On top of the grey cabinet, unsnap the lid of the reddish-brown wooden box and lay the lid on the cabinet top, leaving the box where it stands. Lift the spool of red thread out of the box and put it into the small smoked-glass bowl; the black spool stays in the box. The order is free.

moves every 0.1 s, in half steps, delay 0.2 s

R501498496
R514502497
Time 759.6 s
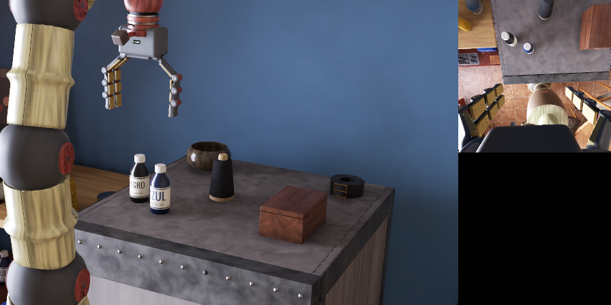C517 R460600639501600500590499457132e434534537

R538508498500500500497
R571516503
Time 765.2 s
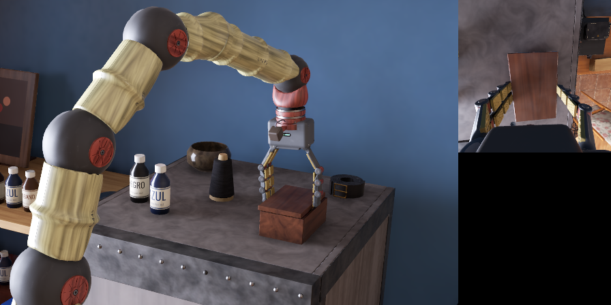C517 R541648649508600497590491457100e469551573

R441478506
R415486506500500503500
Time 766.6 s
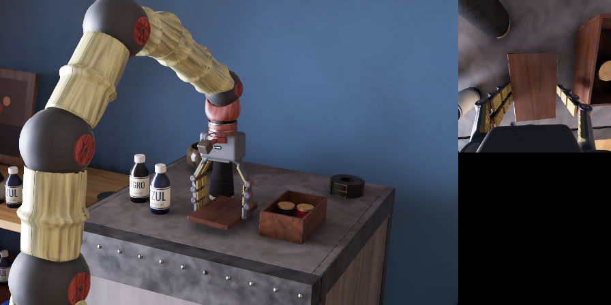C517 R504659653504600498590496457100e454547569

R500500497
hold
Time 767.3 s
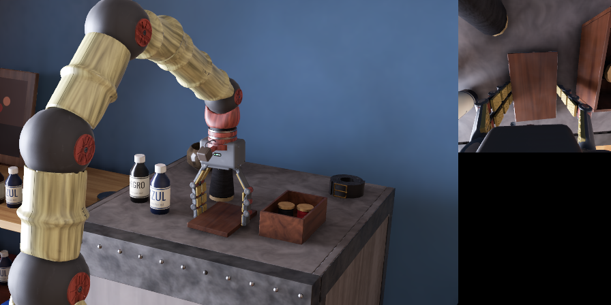C517 R504662653504600498590496457100e455548570

hold
hold
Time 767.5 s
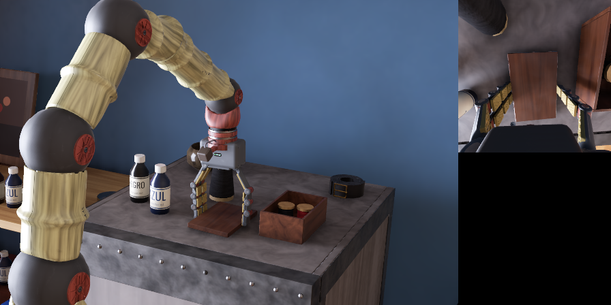C517 R504662652504600498590496457100e455548570

hold
R500496497500500500514
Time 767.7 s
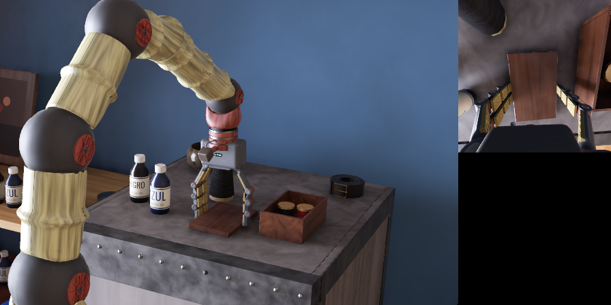C517 R504662652504600498590496457100e455548570

hold
hold
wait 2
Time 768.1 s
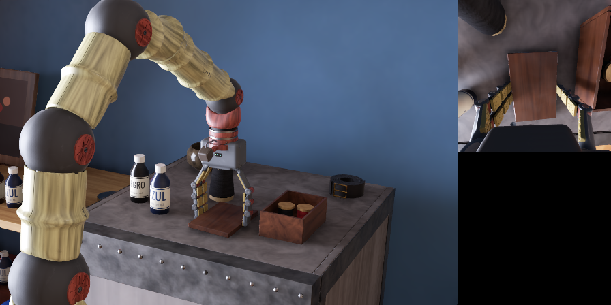C517 R504662652504600498590496457100e455548570

hold
hold
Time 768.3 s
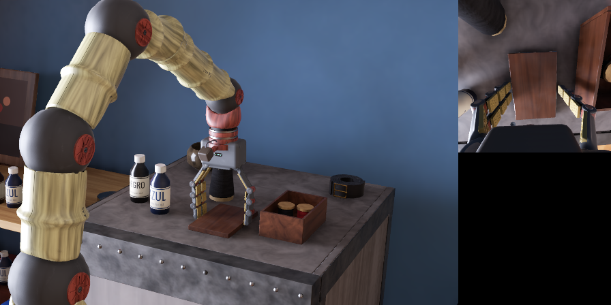C517 R504662652504600498590496457110e455548570

hold
R500488497
R499468496500502500500
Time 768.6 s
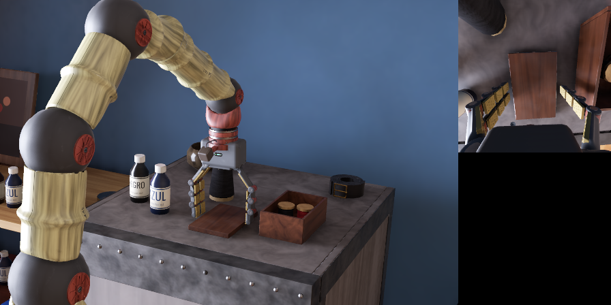C517 R504662652504600498590496457114e455548570

R499442496501510501491
R499424496501528501500
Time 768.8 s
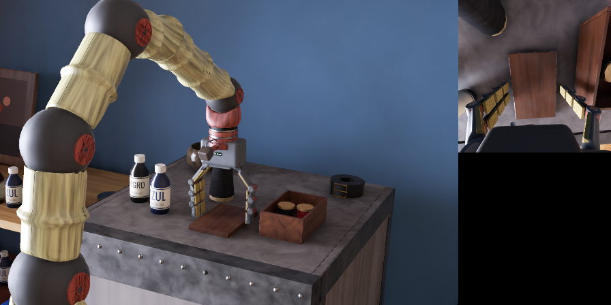C517 R504661652504600498590496457114e455548570

R503416494501544501482
R510416496501554501500
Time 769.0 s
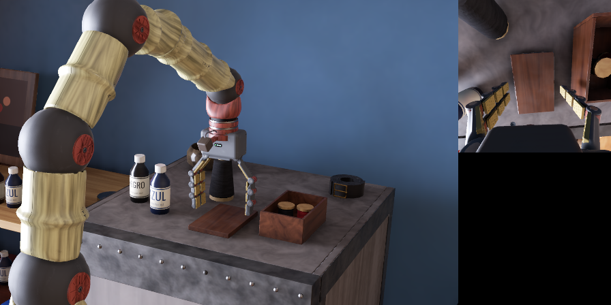C517 R504654652504600499588496453114e454546568

R523426494501556501478
R544446490501558501500
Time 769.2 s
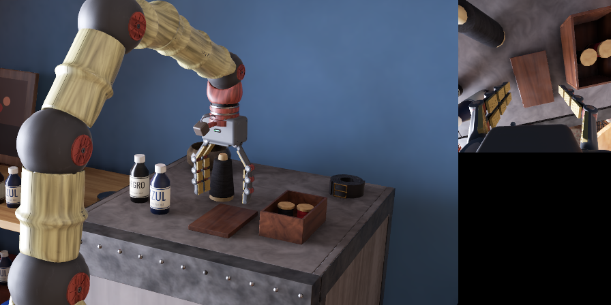C517 R504646652503600499579497438105e453545566

R565466486501560501485
R582482483501558501500
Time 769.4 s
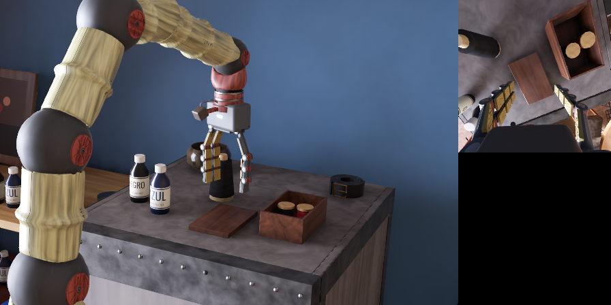C517 R507639652503600499565497424088e453544565

R590492480501558501484
R598498479501560501500
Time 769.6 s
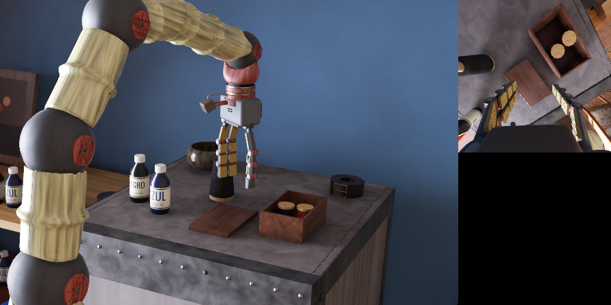C517 R514636651502600499547498412080e455544565

R600498479501562501484
R598496479501560499500
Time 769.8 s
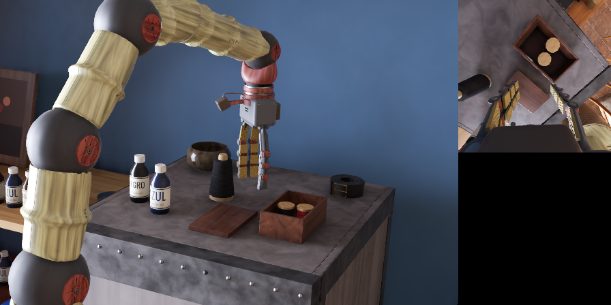C517 R526636649501600499523499403068e462546567

R586498481501554499490
R569504484501546499500
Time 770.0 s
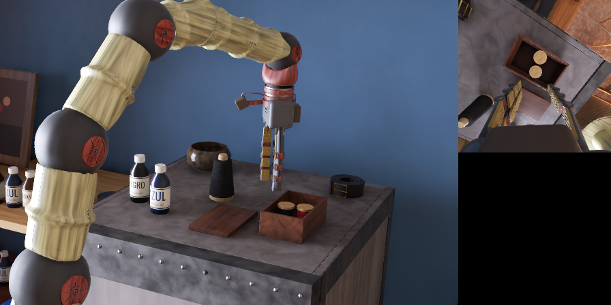C517 R533636647500600500507500400059e465547568

R548512489501536499500
R527524493501520499500
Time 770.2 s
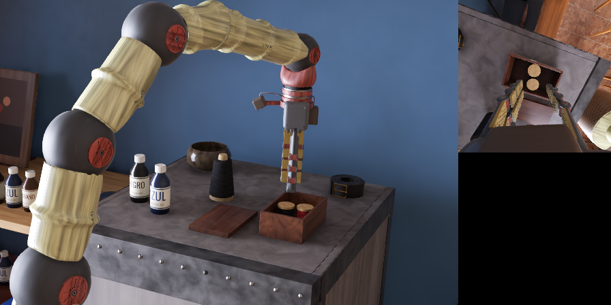C517 R542636646500600500488500401052e469549570

R511528497
hold
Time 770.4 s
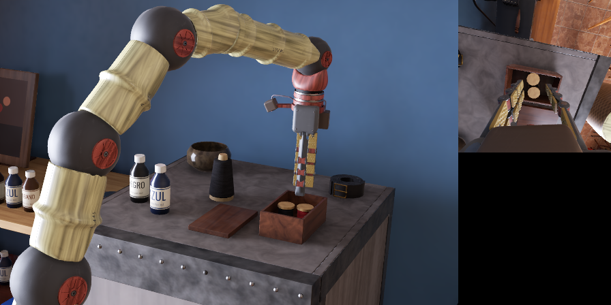C517 R547638645500600500477500403052e473551571

R499502499
hold
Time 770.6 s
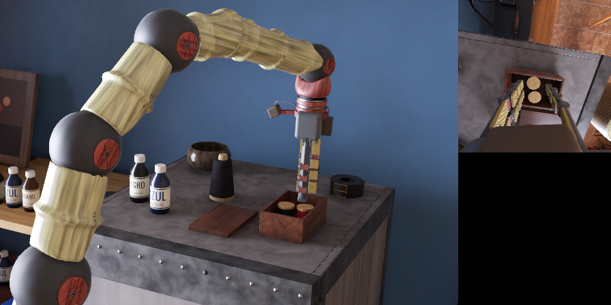C517 R548642645500600501476501403052e474552571

hold
hold
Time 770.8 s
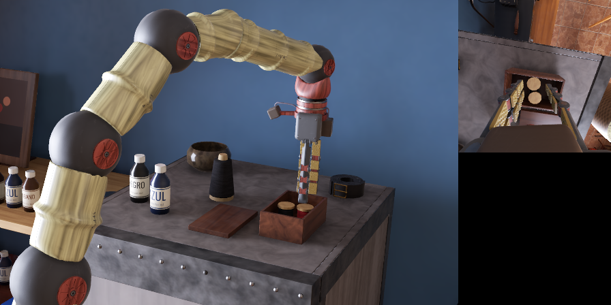C517 R548642645500600501476501403052e474552571

hold
R494498500
R492498500
R492496500
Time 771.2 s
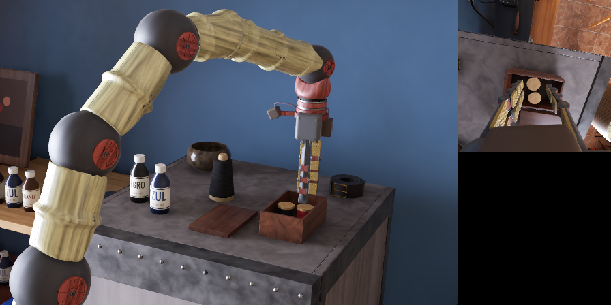C517 R548642645500600501476501403052e474552571

hold
hold
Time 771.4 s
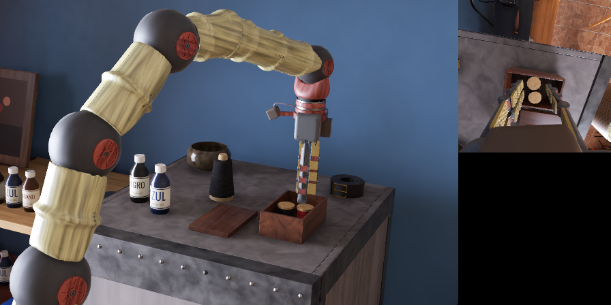C517 R548642645500600501476501403052e474552571

hold
R497514500
R499530501497500500500
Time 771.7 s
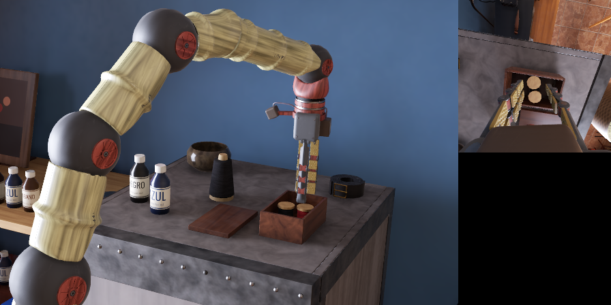C517 R547642645500600501476501403052e474552571

R496540501
R497534500
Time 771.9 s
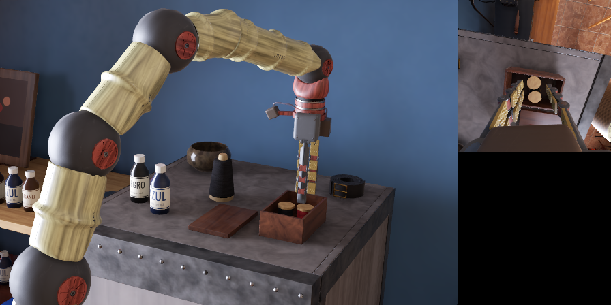C517 R547644645500600501476501403052e475553572

R496520499
hold
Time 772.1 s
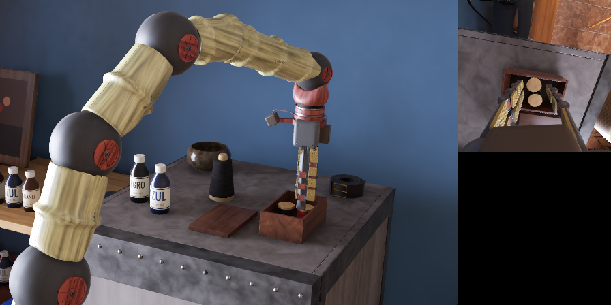C517 R548647646500600499476499403052e475554573

hold
R497494497500500500482
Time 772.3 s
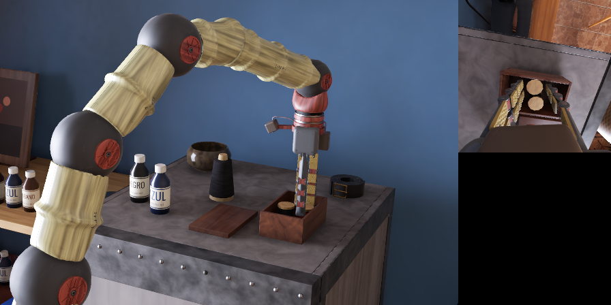C517 R548650646500600499476499403053e475554573

hold
hold
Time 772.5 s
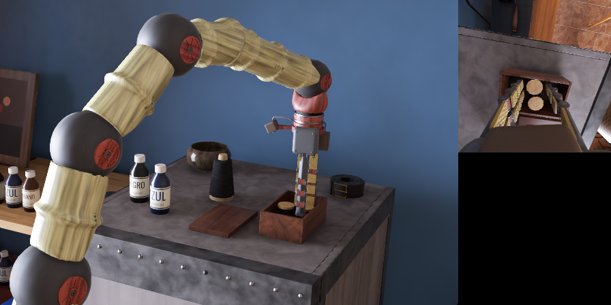C517 R547650646500600499476499403052e475554573

hold
hold
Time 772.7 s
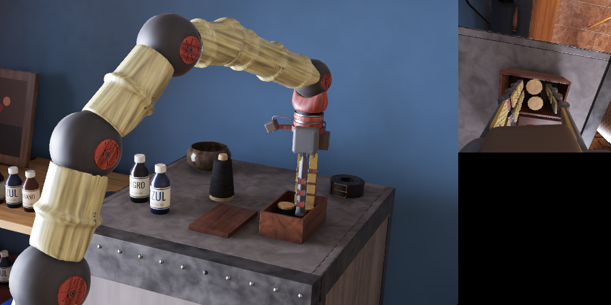C517 R547650646500600499476499403052e476554573

hold
hold
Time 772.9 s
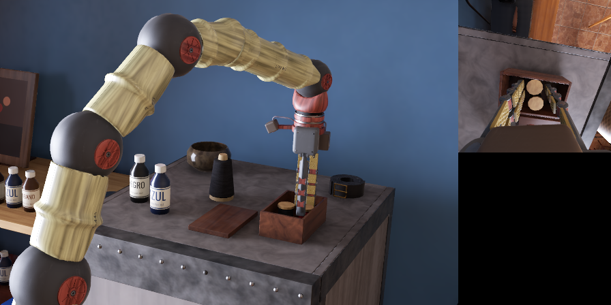C517 R548650646500600499476499403045e476554573

hold
hold
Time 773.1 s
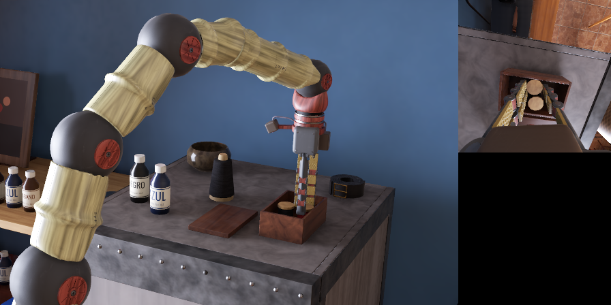C517 R548650646500600499476499403036e475554573

hold
R497476497
R497454497
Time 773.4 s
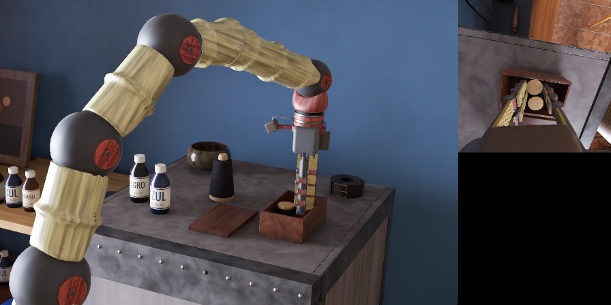C517 R548650646500600499476499403036e476554573

R497424500
R494408500
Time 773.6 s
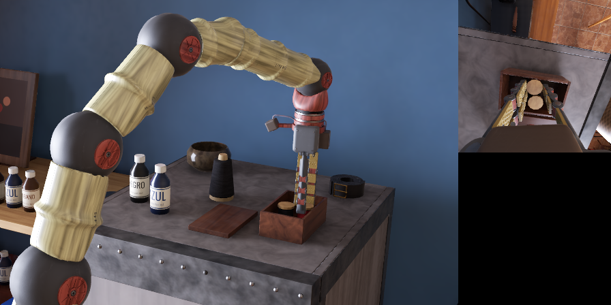C517 R548647646500600499476499403036e475554573

R492396506504500499500
R487398513507500499500
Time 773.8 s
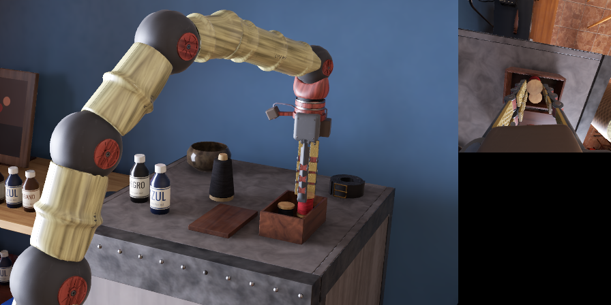C517 R548640646500600499476499403036e474553572

R483410523508500497500
R477426531507500499500
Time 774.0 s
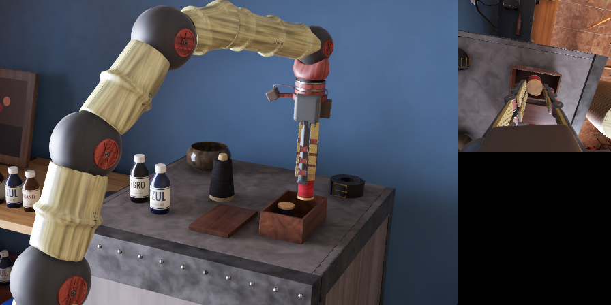C517 R547627647501600502476502403036e472550570

R469448548507500499500
R459468561507500499500
